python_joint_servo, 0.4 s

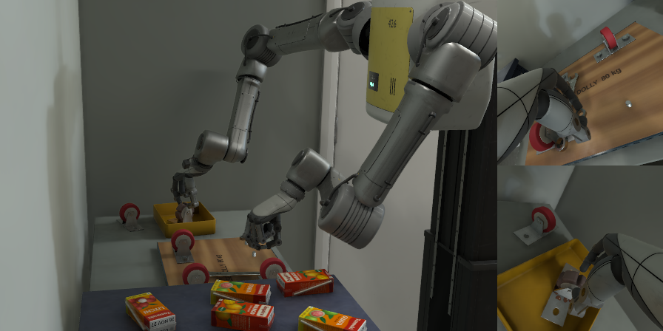R joints 51 73 -112 100 20 -56 148, 508 -545 862, 0 0 -100, 50 -87 0, 18, tips 16 26 122, 18 75 123, 7 47 79, -11 44 70. L joints 30 0 -94 96 -7 -104 109, 353 -144 870, 0 0 -100, -99 -16 0, 4, tips 17 -37 122, 18 -65 124, 7 -49 68, -11 -46 60. Torso joints 909. Base. Camera 688 1297 1445, -19 -95 -24, -98 19 2
right.servo_j([0.894, 1.270, -1.961, 1.738, 0.351, -0.982, 2.575])
right.gripper.move(0.018)
right.move_thumb(0.016, 0.026, 0.122)
right.move_index(0.018, 0.075, 0.123)
right.move_middle(0.007, 0.047, 0.079)
right.move_ring(-0.011, 0.044, 0.070)
left.servo_j([0.523, 0.003, -1.638, 1.670, -0.115, -1.822, 1.901])
left.gripper.move(0.004)
left.move_thumb(0.017, -0.037, 0.122)
left.move_index(0.018, -0.065, 0.124)
left.move_middle(0.007, -0.049, 0.068)
left.move_ring(-0.011, -0.046, 0.060)
torso.move(0.909)
base.move(0.000, 0.000, 0.000)

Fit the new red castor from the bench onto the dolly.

right.servo_j([0.981, 1.239, -1.957, 1.669, 0.511, -0.973, 2.499])
right.gripper.move(0.022)
right.move_thumb(0.015, 0.022, 0.122)
right.move_index(0.017, 0.079, 0.123)
right.move_middle(0.007, 0.047, 0.080)
right.move_ring(-0.011, 0.044, 0.071)
left.servo_j([0.523, 0.004, -1.637, 1.671, -0.113, -1.822, 1.900])
left.gripper.move(0.000)
left.move_thumb(0.017, -0.044, 0.120)
left.move_index(0.020, -0.058, 0.121)
left.move_middle(0.007, -0.048, 0.068)
